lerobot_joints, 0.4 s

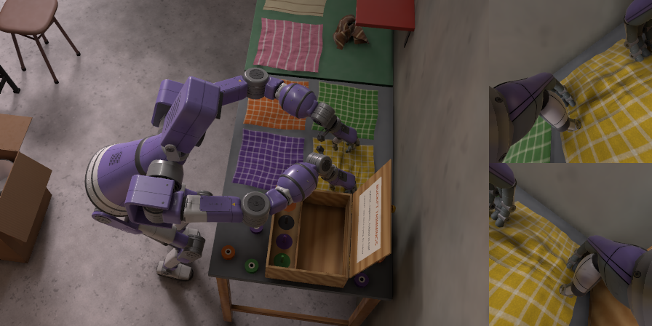R joints 122 -1 -93 52 55 -65 62, 706 71 795, 2 0 -100, 100 0 2, 35, tips 15 13 124, 21 62 126, 4 65 126, -12 62 122. L joints 110 42 -71 75 56 -62 34, 704 247 795, 1 0 -100, -100 0 -1, 34, tips 15 -17 125, 21 -62 126, 4 -70 125, -12 -62 122. Torso joints 267. Base. Camera 480 -864 2583, -8 49 -87, 99 14 -1
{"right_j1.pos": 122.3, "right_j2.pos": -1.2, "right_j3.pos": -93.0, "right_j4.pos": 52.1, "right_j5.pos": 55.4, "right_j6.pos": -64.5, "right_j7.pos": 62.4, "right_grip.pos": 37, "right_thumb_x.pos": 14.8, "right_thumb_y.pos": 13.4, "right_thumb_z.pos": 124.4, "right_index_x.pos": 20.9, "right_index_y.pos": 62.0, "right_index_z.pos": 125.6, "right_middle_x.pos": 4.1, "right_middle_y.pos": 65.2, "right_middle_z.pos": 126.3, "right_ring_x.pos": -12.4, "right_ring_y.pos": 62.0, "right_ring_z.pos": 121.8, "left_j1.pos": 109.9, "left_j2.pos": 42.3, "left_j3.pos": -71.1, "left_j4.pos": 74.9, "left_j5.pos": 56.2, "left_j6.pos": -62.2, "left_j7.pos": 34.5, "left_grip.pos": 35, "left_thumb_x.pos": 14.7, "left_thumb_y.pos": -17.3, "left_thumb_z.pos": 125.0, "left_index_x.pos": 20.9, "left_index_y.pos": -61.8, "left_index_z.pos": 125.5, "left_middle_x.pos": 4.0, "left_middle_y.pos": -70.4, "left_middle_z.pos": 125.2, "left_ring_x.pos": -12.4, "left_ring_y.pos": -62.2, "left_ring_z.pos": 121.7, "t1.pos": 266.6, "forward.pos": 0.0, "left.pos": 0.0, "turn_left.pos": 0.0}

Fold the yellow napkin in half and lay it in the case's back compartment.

{"right_j1.pos": 122.0, "right_j2.pos": -1.3, "right_j3.pos": -93.2, "right_j4.pos": 52.0, "right_j5.pos": 55.3, "right_j6.pos": -64.4, "right_j7.pos": 62.6, "right_grip.pos": 30, "right_thumb_x.pos": 14.8, "right_thumb_y.pos": 15.4, "right_thumb_z.pos": 124.4, "right_index_x.pos": 20.9, "right_index_y.pos": 52.1, "right_index_z.pos": 125.3, "right_middle_x.pos": 4.1, "right_middle_y.pos": 64.1, "right_middle_z.pos": 125.0, "right_ring_x.pos": -12.4, "right_ring_y.pos": 53.1, "right_ring_z.pos": 121.9, "left_j1.pos": 109.7, "left_j2.pos": 42.1, "left_j3.pos": -71.2, "left_j4.pos": 74.5, "left_j5.pos": 56.0, "left_j6.pos": -61.8, "left_j7.pos": 34.4, "left_grip.pos": 29, "left_thumb_x.pos": 14.6, "left_thumb_y.pos": -19.1, "left_thumb_z.pos": 123.9, "left_index_x.pos": 20.9, "left_index_y.pos": -53.1, "left_index_z.pos": 125.3, "left_middle_x.pos": 3.9, "left_middle_y.pos": -70.7, "left_middle_z.pos": 125.1, "left_ring_x.pos": -12.4, "left_ring_y.pos": -54.2, "left_ring_z.pos": 121.7, "t1.pos": 266.3, "forward.pos": -0.2, "left.pos": -0.1, "turn_left.pos": 0.0}
